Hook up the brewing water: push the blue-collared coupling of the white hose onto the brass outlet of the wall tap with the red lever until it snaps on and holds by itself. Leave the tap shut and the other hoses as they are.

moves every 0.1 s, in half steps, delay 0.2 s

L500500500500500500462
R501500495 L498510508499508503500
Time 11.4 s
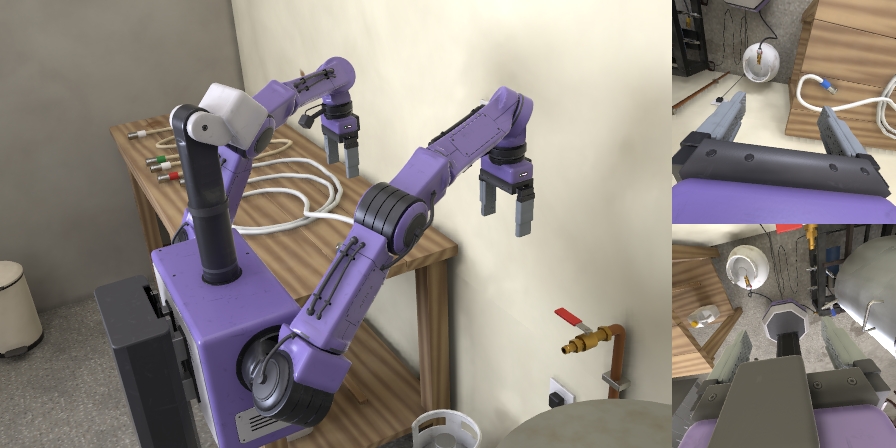C527 R565662554500600500543500410094e509623494 L489664641500600500457500590094e448608568

R506500487 L493524520497522506500
R514500471 L491540533496536509500
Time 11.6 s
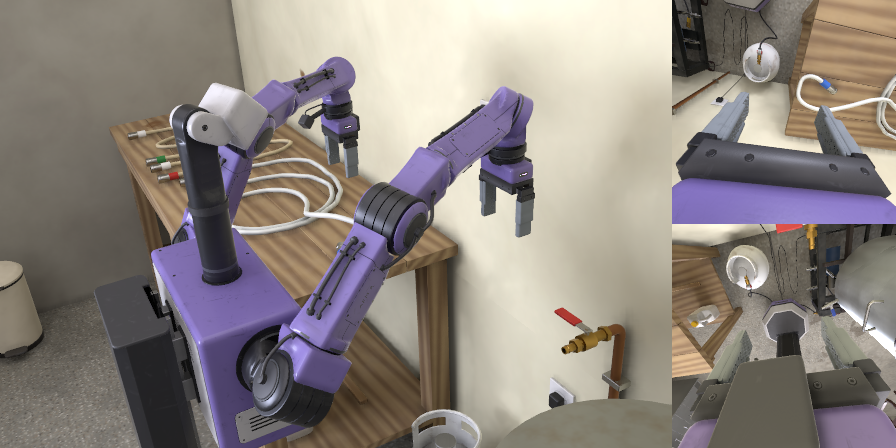C527 R565662554500600500543500410094e509623494 L489664641500600500457500590071e448608568

R523500455 L489550541495544512500
R532500436 L488554544496546514500
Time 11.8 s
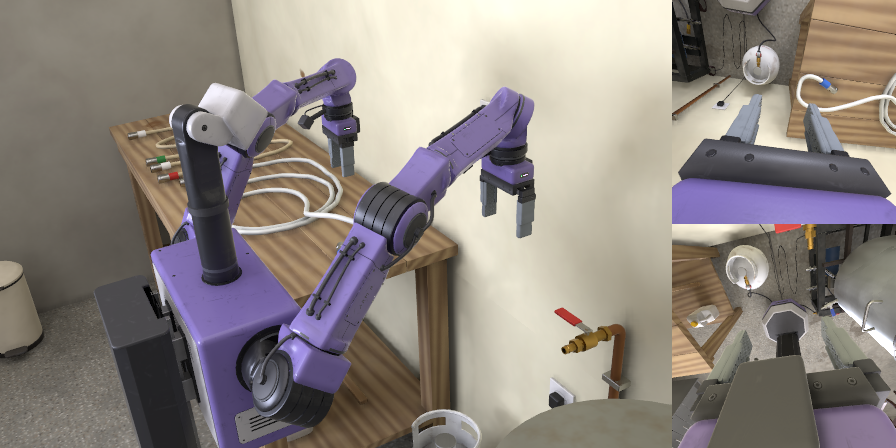C527 R566662553500600500543500410094e509623493 L488666643498600499463500593056e448609569

R539500418 L486554545499548514500
R546498403 L486554545499548514500
